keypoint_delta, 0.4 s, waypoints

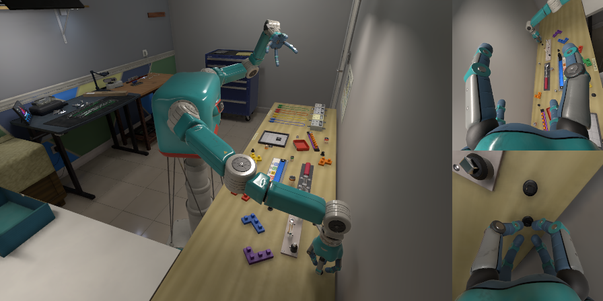R 289 708 461, 0 100 -1, 79 0 -61, 22, tips 0 -18 123, 18 0 123, 0 18 123, -18 0 123. L 264 200 1243, 12 42 -90, -99 -5 -15, 126, tips 0 73 123, 73 0 123, 0 -73 123, -73 0 123. Base. Camera 745, -1 52 85, 100 2 0

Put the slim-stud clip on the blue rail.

R500520502493500498507500502t500500500i500500500m500500500r500500500 L501500499500500500500499500 B500500500
